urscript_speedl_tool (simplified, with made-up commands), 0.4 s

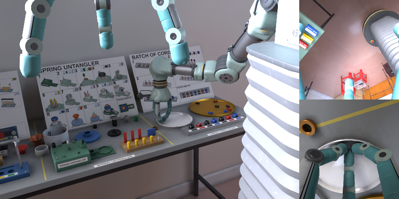R 27 531 1196, 0 100 0, 38 0 93, 6, tips 0 -12 147, 11 7 147, -7 4 147. L -49 56 317, 0 100 0, -15 0 99, 142, tips 0 82 147, 71 -41 147, -71 -41 147. Base. Camera 553, -2 34 94, 100 5 0

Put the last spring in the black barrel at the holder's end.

right: speedl(in_tool([0.001, -0.001, -0.012, 0.00, 0.00, 0.00]), a=5)
right: rq_move(255)
right: set_thumb([0.000, 0.011, 0.000])
right: set_index([-0.010, -0.006, 0.000])
right: set_middle([0.000, 0.000, -0.003])
left: speedl(in_tool([0.000, 0.000, 0.000, 0.00, 0.00, 0.00]), a=5)
left: rq_move(0)
left: set_thumb([0.000, 0.000, 0.000])
left: set_index([0.000, 0.000, 0.000])
left: set_middle([0.000, 0.000, 0.000])
set_base([0.000, 0.000, 0.000])
